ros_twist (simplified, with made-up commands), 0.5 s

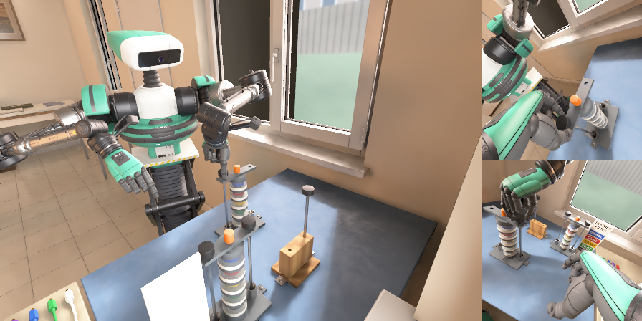R 421 -87 231, -10 26 -96, 92 39 1, 49, tips 15 3 124, 15 90 125, 6 44 75, -10 40 66, -22 39 59. L 456 134 252, -1 -1 -100, 96 -26 0, 15, tips 16 -26 124, 15 -66 125, 7 -45 63, -10 -43 56, -22 -42 51. Base. Camera 1095 -56 583, -85 33 -41, 38 92 -5

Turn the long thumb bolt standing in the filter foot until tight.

right_twist: {linear: {x: -0.008, y: -0.004, z: 0.004}, angular: {x: 0.07, y: 0.03, z: -0.08}}
right_gripper: {position: 0.049}
right_thumb: {thumb_x: 0.000, thumb_y: 0.000, thumb_z: 0.000}
right_index: {index_x: 0.000, index_y: 0.000, index_z: 0.000}
right_middle: {middle_x: 0.000, middle_y: 0.000, middle_z: 0.000}
right_ring: {ring_x: 0.000, ring_y: 0.000, ring_z: 0.000}
right_little: {little_x: 0.000, little_y: 0.000, little_z: 0.000}
left_twist: {linear: {x: 0.000, y: 0.001, z: 0.008}, angular: {x: -0.01, y: 0.00, z: -0.14}}
left_gripper: {position: 0.000}
left_thumb: {thumb_x: 0.000, thumb_y: 0.000, thumb_z: 0.000}
left_index: {index_x: 0.000, index_y: 0.000, index_z: 0.000}
left_middle: {middle_x: 0.000, middle_y: 0.000, middle_z: 0.000}
left_ring: {ring_x: 0.000, ring_y: 0.000, ring_z: 0.000}
left_little: {little_x: 0.000, little_y: 0.000, little_z: 0.000}
cmd_vel: {linear: {x: 0.000, y: 0.000}, angular: {z: 0.000}}
